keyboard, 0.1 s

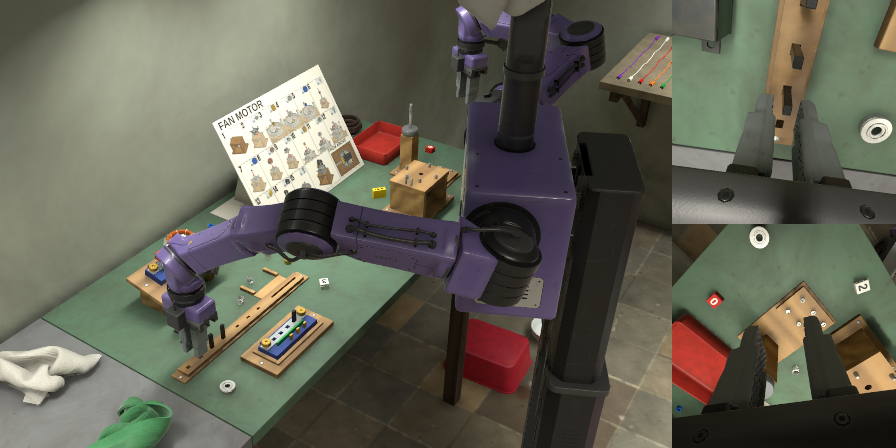R 328 875 1912, 0 100 0, 42 0 -91, 32. L -283 1049 1156, 0 100 0, 82 0 -57, 19. Base. Camera 1916, -1 55 83, 100 1 0

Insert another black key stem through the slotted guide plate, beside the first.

L> x19
